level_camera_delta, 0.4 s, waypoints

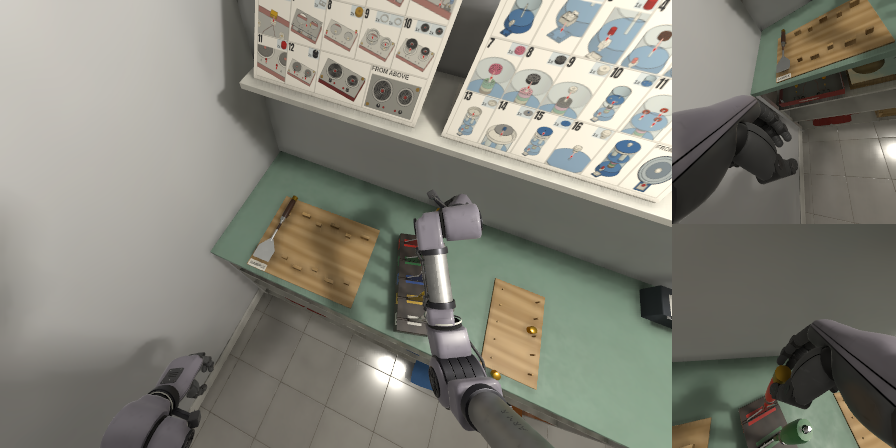R 306 670 366, -19 94 27, 82 0 57, 28, tips 15 26 124, 22 68 125, 5 69 125, -12 42 58, -27 39 54. L -339 779 -64, 3 98 -21, 7 -21 -98, 26, tips 15 -26 124, 22 -68 126, 5 -68 126, -11 -40 66, -27 -38 59. Base. Camera 992, 0 90 44, 100 0 0

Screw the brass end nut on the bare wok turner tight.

R500498501501402501497t500503501i500497501m500496501r500498508l500499506 L501500500500500500501t500500500i500500500m500500500r500500500l500500499 B500500500
